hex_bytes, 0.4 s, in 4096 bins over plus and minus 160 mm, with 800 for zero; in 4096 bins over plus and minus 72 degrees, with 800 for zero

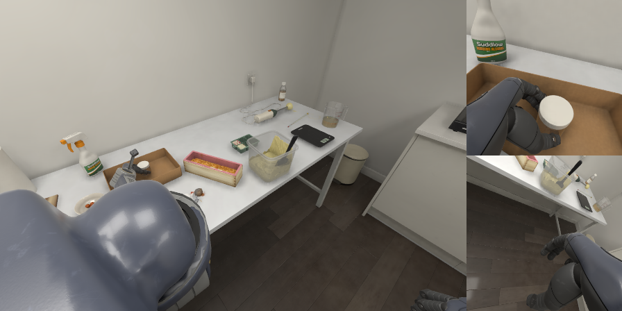R 374 480 78, 2 100 0, -17 0 99, 69, tips 15 5 125, 24 88 126, 6 89 125, -10 41 66, -21 40 59. L -443 650 721, 31 69 65, 90 1 -44, 43, tips 16 -12 125, 24 -71 127, 5 -69 127, -10 -43 55, -22 -42 50. Camera 677, 0 61 79, 100 0 0

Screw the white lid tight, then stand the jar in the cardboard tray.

7FE7FC8008008008004898008008008008008008008008008008008008008008008008008008008008008BB7E4A4E8A68226BA85C8076D8875800800800800800800
